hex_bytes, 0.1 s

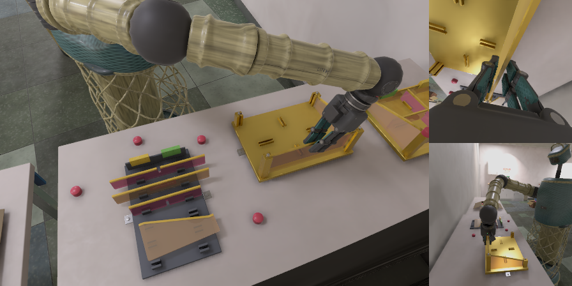R 278 628 442, -38 92 -14, 32 -1 -95, 19. Base. Camera 736, -1 82 58, 100 1 0

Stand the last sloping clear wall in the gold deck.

78380B77180480D7FED48800800800
